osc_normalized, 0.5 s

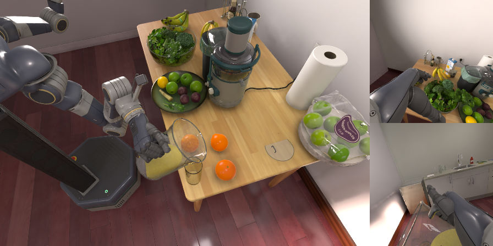R 170 -631 308, 30 -76 -57, -83 -50 23, 0, tips 65 96 79, 22 44 63, 5 47 60, -13 45 57, -29 48 73. L 614 60 400, -3 -69 -73, -100 8 -4, 96, tips 15 12 123, 21 -106 124, 4 -106 125, -13 -107 122, -28 -104 102. Camera 17 -818 824, 40 35 -85, 62 -79 -4

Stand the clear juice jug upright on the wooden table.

[-0.216, 0.069, -0.168, 0.085, 0.125, -0.039, 1.00, 0.000, 0.000, 0.000, 0.000, 0.000, 0.000, 0.000, 0.000, 0.000, 0.000, 0.000, 0.000, 0.001, -0.010, -0.017, 0.000, 0.000, 0.000, 0.000, 0.000, 0.000, -1.00, 0.000, 0.000, 0.000, 0.000, 0.000, 0.000, 0.000, 0.000, 0.000, 0.000, 0.000, 0.000, 0.000, 0.000, 0.000]
